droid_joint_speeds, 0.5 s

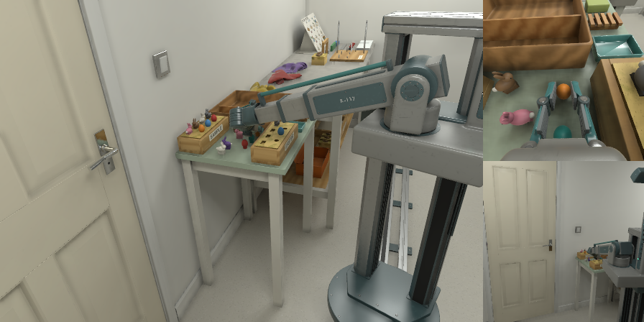R joints 80 71 87 84 -58 -73 -79, -29 -646 33, -78 -25 -58, -30 95 0, 25. Torso joints 697. Base. Camera 1067 265 680, -64 -59 -49, -65 76 -7

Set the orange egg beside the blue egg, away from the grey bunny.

[-0.17, 0.21, -0.060, -0.060, 0.10, -0.33, 0.16, 1.00, 0.000, 0.000, 0.000, 0.000]
